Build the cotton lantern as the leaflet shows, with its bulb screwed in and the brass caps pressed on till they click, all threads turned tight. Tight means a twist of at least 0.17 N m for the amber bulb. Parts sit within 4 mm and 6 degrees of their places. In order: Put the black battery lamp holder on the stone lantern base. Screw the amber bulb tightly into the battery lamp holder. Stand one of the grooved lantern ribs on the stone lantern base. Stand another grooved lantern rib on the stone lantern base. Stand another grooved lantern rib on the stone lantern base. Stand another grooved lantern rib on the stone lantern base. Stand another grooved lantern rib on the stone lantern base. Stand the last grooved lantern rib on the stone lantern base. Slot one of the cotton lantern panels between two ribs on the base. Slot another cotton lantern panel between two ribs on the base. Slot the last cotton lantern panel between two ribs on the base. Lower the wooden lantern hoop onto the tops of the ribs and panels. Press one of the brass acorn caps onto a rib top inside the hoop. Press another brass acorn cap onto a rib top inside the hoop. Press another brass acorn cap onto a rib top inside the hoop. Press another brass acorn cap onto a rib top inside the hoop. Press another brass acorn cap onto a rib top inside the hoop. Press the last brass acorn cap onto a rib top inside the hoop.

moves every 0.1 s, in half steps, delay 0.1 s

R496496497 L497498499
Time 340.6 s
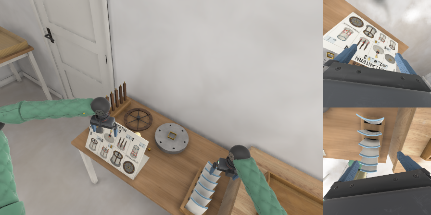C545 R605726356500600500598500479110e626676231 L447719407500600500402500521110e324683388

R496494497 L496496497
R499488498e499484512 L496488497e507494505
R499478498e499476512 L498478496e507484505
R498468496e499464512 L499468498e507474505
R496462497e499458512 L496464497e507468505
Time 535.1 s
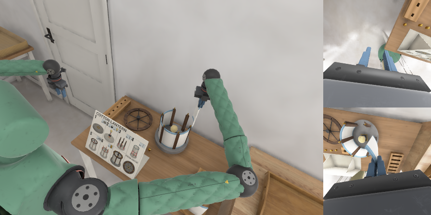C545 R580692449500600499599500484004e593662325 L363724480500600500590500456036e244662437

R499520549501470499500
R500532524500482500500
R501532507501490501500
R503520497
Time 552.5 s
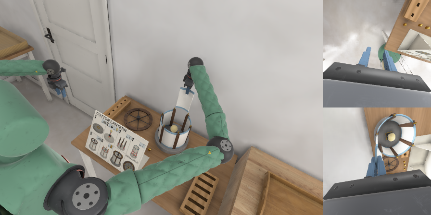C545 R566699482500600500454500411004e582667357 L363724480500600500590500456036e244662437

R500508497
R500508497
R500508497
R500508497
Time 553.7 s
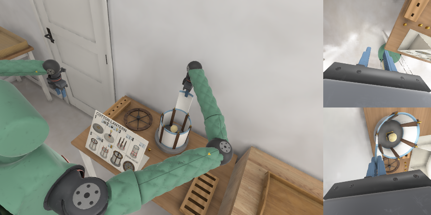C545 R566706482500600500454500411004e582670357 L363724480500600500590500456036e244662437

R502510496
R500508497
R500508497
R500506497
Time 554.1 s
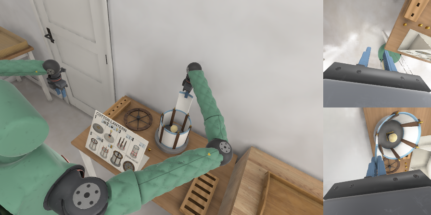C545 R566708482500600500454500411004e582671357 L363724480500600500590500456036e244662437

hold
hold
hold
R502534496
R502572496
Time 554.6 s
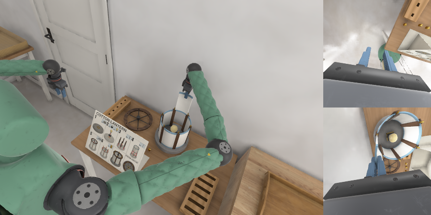C545 R566709482500600500454500411004e582672356 L363724480500600500590500456036e244662437

R502600496e491548508
R500604497e489546512
R500608497e488548511
R499608496e487550512
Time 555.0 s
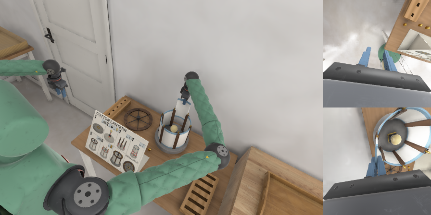C545 R567727482500600500454500411004e582679356 L363724480500600500590500456036e244662437

R500592497
R500578497
R500560497
R500538497500500500518
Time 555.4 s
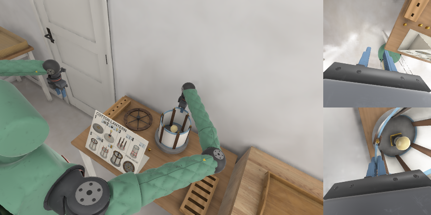C545 R566748482500600500454500411004e580688355 L363724480500600500590500456036e244662437

R500518497
hold
hold
R502492496 L506496498500500500514
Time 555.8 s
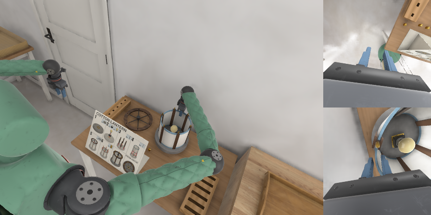C545 R566753482500600500454500411022e580691355 L363724480500600500590500456036e244662437

R502464496 L525494501
R502436496500500500508e501470510 L552496507
R508420485 L580510512
R519424470 L597524513
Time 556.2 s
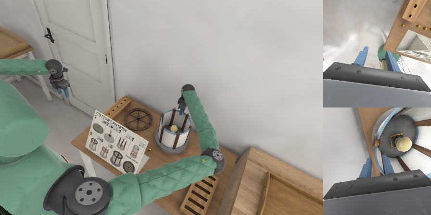C545 R567745481500600500454500411030e581685354 L370724481500600500590500456050e252661447

R536434444 L603534513e600486601
R546446422 L603536513
R555454405 L603538513
R555464405 L599540511
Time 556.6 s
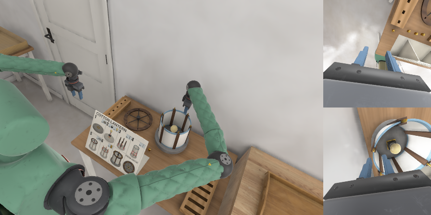C545 R573734472500600500454500411030e586682345 L389731485500600500590500456050e266659461

R558470403e524484422 L598542514
R555476405 L600544516
R558478406 L600544516501502499500e618510566
R558480403 L600546516
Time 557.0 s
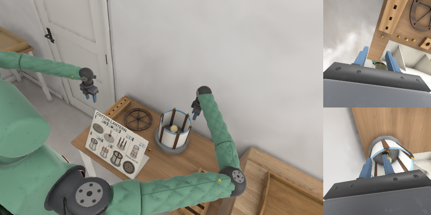C545 R584728453500600500454500411030e592678326 L409740488500600500590500456050e285661475

R558482403 L598544514
R557486404 L596544514
R557484404500500500500 L597544516
R557484404 L595546517e617526535
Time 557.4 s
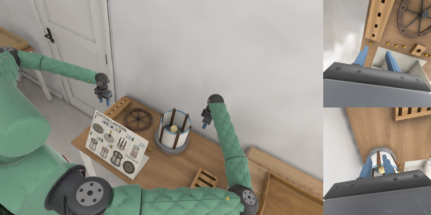C545 R597725433500600500454500411030e595676306 L430750491500600500589500455050e307664486

R555486403 L597546516e619526531
R555486405e498490429 L595546517e615530524
R554490404e495490432 L595550517e616538520
R554484407 L593544517e614534514
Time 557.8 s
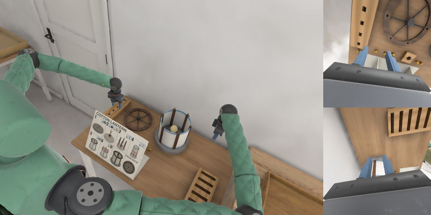C545 R609723414500600500454500411030e595673287 L450760495500600500589500455050e329669492

R552490405 L591548515
R555494405 L591550515
R549498416 L590550517501502499500
R543502425 L587554516
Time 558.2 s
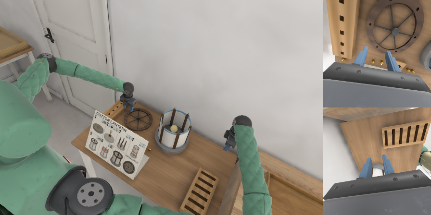C545 R622721392500600500454500411030e592669267 L472772499500600500589500455050e354677494

R530510447 L574552514
R518514466 L557550510
R505508485 L531544507
L508536503
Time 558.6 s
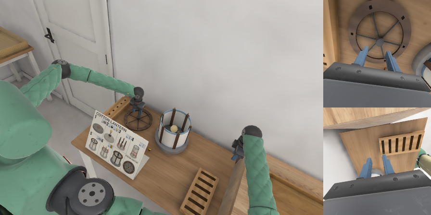C545 R629724383500600500454500411030e590669261 L487783502500600500589500454050e368684492

L496520501
hold
hold
hold
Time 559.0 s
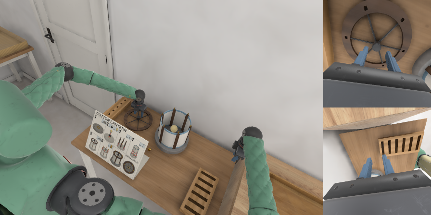C545 R628724382500600500454500411030e590669260 L488787502500600500589500454050e369686492

hold
R497498500
R496498501
R491496502 L494498502
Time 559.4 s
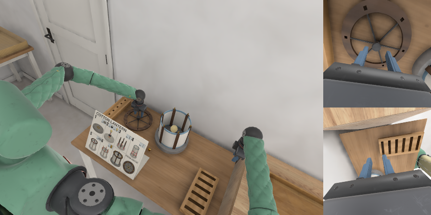C545 R629724382500600500454500411030e590669261 L488787502500600500589500454050e369686492

R491496502
hold
L496496498
hold
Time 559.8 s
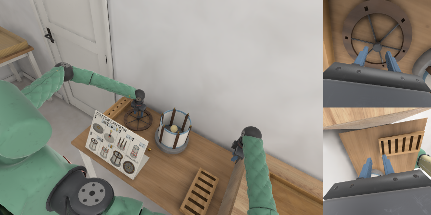C545 R628725383500600500454500411030e590669261 L487787502500600500589500454050e368686492

L497498500
L497520500e524514494
L499548501
L497556500
L497546500
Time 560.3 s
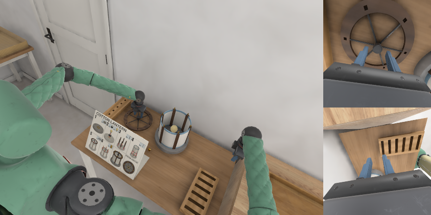C545 R628725383500600500454500411030e590669261 L487792502500600500589500454050e370688491

L497522500
hold
hold
L497496500500500500474
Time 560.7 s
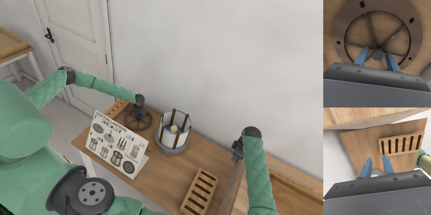C545 R628725383500600500454500411030e590669261 L487799502500600500589500454050e371692490

hold
hold
hold
hold
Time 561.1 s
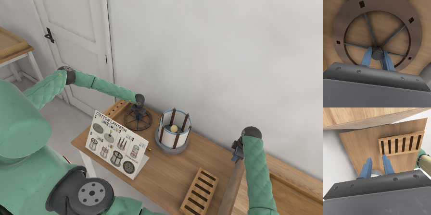C545 R628725383500600500454500411030e590669261 L487799502500600500589500454029e371691490

L497498500500500500494
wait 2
L499460499
L499422499
L501388499
R496494498 L503382495e502448509
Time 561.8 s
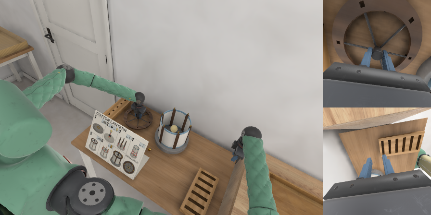C545 R628725383500600500454500411030e590669261 L487792503500600500589500454029e369688491

L507378493500498500500e507444507
L510382491e512448505
L516384488e518454502
L522384483e523452501
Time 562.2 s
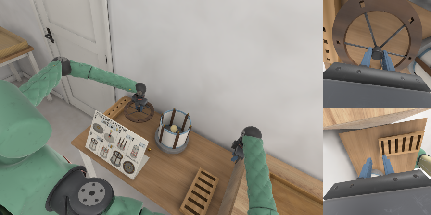C545 R628724383500600500454500411030e590668261 L489765501500600500589501455029e367673494

L527388479e534456499
L536392474e543456497
L544396469500498500500e553458496
L552408462e561466491
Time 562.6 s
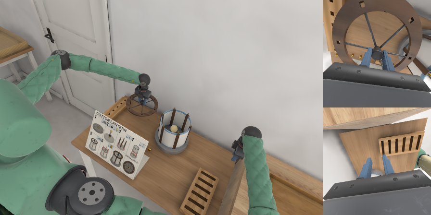C545 R628724383500600500454500411030e590668261 L496743497500600500589500455029e372662494

L565414456e579470486
Re505502517 L575424449e586474482
L583444442e598484477
L585456443e602492473
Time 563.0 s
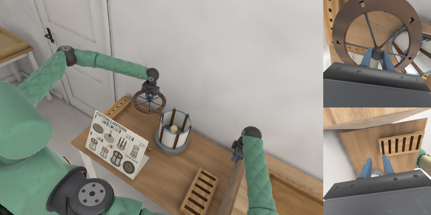C545 R628725383500600500454500411030e590668261 L510727487499600500590501456029e386655491

L589472437499498499500e608500468
L592480435
L590488436
L593490436501500499500
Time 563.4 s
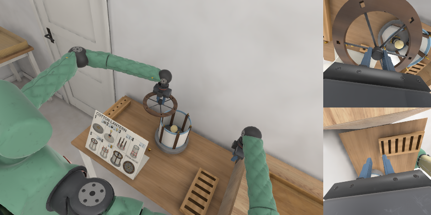C545 R628725383500600500454500411030e590668261 L527723477499600499590500457029e401654487

L591500437
L589510437
L574528448
L553542461
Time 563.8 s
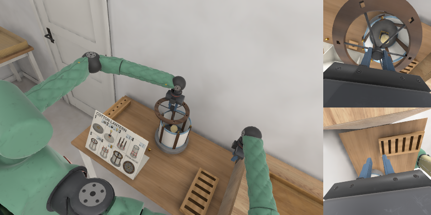C545 R628725383500600500454500411030e590668261 L547723464499600500590501457029e420655478

L525546480
L506538492
L496520501
L496504501500498500500
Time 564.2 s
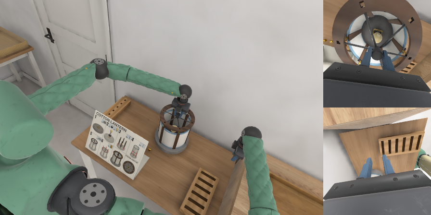C545 R628725383500600500454500411030e590668261 L555733459500600500590500457029e428661473

hold
hold
hold
hold
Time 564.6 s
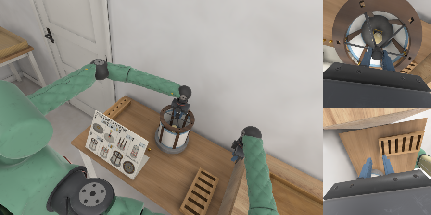C545 R628725383500600500454500411030e590668261 L555733459500600500591500458029e429661473

L496498498
L496502498
L496506498
L496506498
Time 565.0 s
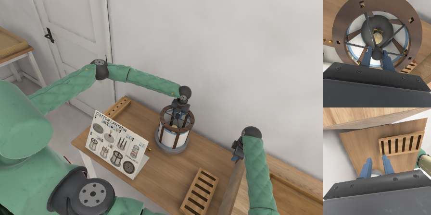C545 R628725383500600500454500411030e590668261 L555734458499600500591500458029e429661473

L496506498
L497508500
L497508500
L497508500
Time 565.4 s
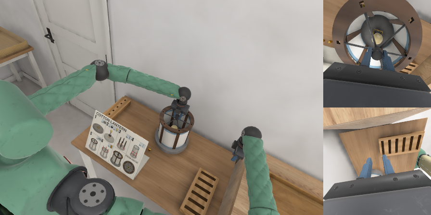C545 R628725383500600500454500411030e590668261 L554737459499600500591501458029e429663473

L496506498
L496506498
L496506498
L497506500
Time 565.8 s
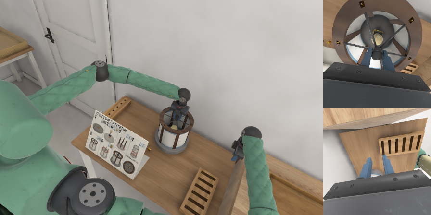C545 R628725383500600500454500411030e590668261 L554739459500600500591500458029e429664473

L499506499
L497506497
L496504498
hold
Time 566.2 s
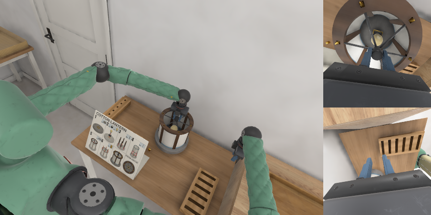C545 R628725383500600500454500411030e590668261 L555741458500600500591500458029e429665473

hold
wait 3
L497498500500500500515
hold
hold
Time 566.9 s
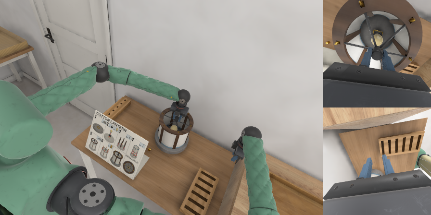C545 R628725383500600500454500411030e590668261 L555741459499600500591500458044e429665473

L496496498
R493494498500500500508 L496490498
R473490503503502503500 L496468498
R449490508505502509500 L493446498
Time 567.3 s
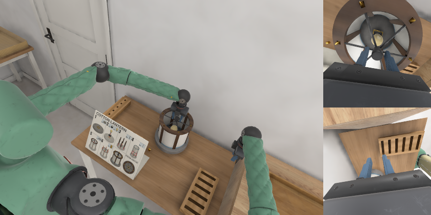C545 R626724383499600500454500411032e590668261 L554739459499600500591501458044e429664473

R421504514506504513500 L473442505
R401522518509506516500 L450452513
R393536521509506516500 L422464524
R391542522510506518500 L403470530
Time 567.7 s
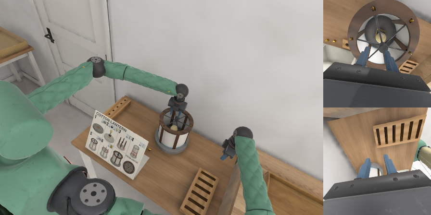C545 R608728387489599506451500413038e589669259 L546730461500600500591500458044e420658478

R394546522510506518500 L393476533
R397546522510506518500e502514509 L393480531
R400546523510506518500e505512514 L395482529e417490533
R397548525512506519500 L392484532e416490529
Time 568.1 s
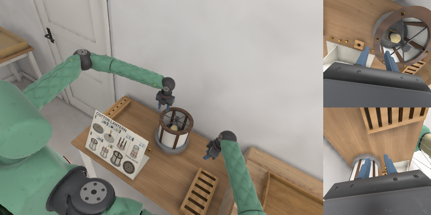C545 R587738391478597514447500415038e589671258 L524726468500600500591500458044e399655487

R401546530512506516500 L393486531
R400548532512506516500 L391488531
R403546535512506516500 L393486531
R403546538512506516500 L392486532
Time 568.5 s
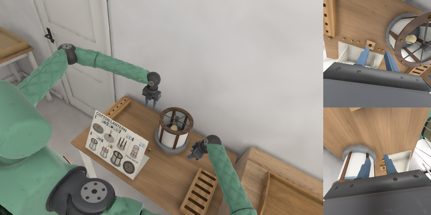C545 R570747397469593521444500417038e589674260 L505724473500600500591500458044e383653491

R404546543512504516500 L393488531
R408546544512506516500 L393490531e410498508
R407548548513506518500e507542556 L392490532e405496504
R413542550512506516500e505542557 L395490529e405500499
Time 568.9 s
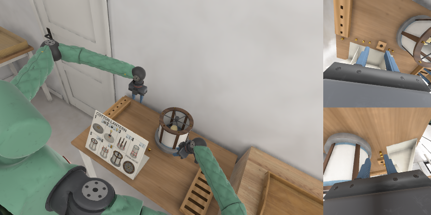C545 R548759407458585531440500420038e591682268 L481722481500600500591500458044e355651494

R412544554512506516500e505550563 L392492529e405504499
R412546557513506515500e502558565 L389494532e403506496
R415546555513506515500e498558564 L392496532e406506490
R417548555513506515500 L396498531e410510486
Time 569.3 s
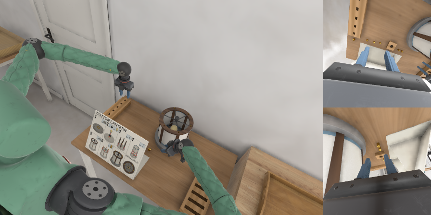C545 R533768418451578539437500422038e591689277 L462721486500600500591500458044e338651493

R418552555513506515500 L404502527e416508484
R420552552513506515500 L418506522
R431556543512506513500 L440512516
R450550534511506509500 L463514509
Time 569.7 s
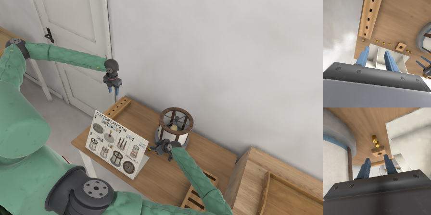C545 R516779429445569547434499425038e589702288 L443722492500600500591500458044e319652489

R469546519508504506500 L481512503
R487538506
R499520499
R499504499 L499496499
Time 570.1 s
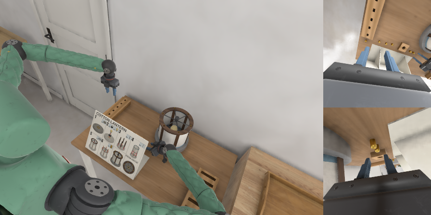C545 R511788432443564551433500426038e587711293 L440724493500600500591500458044e315654488

hold
hold
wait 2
R500496497
L499498496
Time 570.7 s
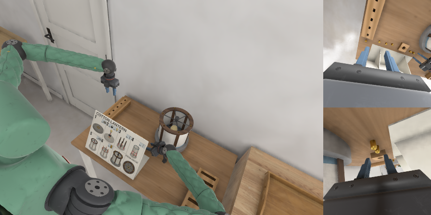C545 R511789432443564551433500426038e586711293 L440724493499600500591500458044e315654488

hold
hold
hold
R499524501e493514517
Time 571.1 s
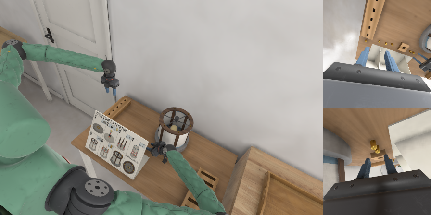C545 R511788432443564552433500426038e587711293 L440724492499600500591500458044e315654488

R498548504e489526523
R498550504e487530522
R497538500e491526516
R499518499500500500500
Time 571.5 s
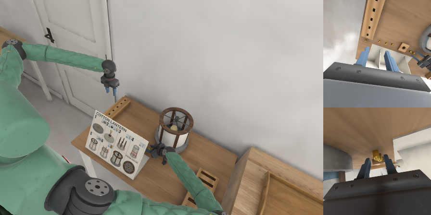C545 R512797433443564551433500426038e585714295 L440724492499600500591500458044e315653488

hold
hold
R499498499500500500462
R499498499
hold
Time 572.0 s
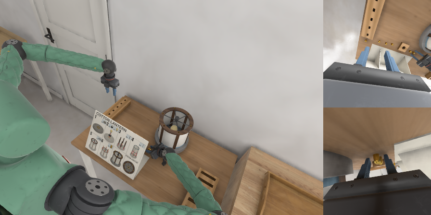C545 R511799433443564551433500426038e585715295 L440724492500600500591500458044e315653488

hold
hold
hold
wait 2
R499458499
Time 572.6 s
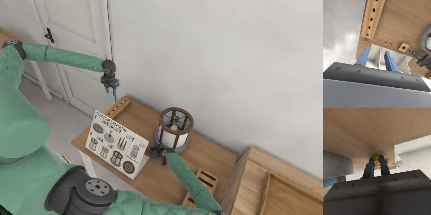C545 R512799433443564551433500426017e585715295 L440724492499600500591500458044e315653488

R497418497
R497388497
R495384491e517450493
R498378486
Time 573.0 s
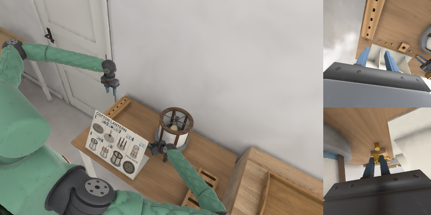C545 R511780432443564551433500426017e588706292 L440724492499600500591500458044e315653488

R501382480
R508382485
R512384495
R515382514e511462509
